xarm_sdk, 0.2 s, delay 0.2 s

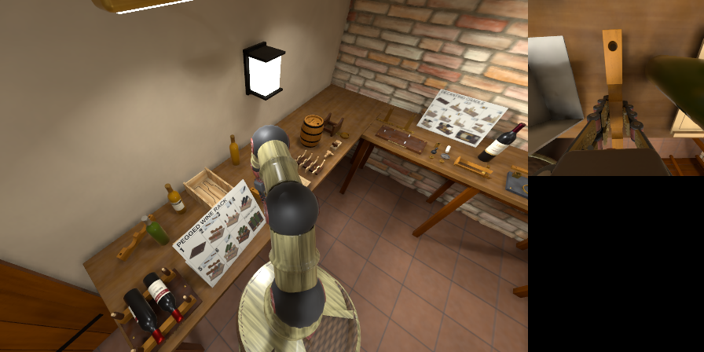R 448 -390 870, -20 -2 -98, 6 -100 0, 21. Base. Camera 30 126 1866, 42 -49 -76, -76 -65 0
arm.set_servo_cartesian([447.7, -390.3, 870.3, 179.8, 11.8, 3.5])
arm.set_gripper_position(137)
base.move(0.0, 0.0, 0.0)

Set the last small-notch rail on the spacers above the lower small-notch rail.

arm.set_servo_cartesian([447.3, -387.1, 963.5, 180.1, 12.0, 3.6])
arm.set_gripper_position(0)
base.move(0.1, 0.0, 0.0)
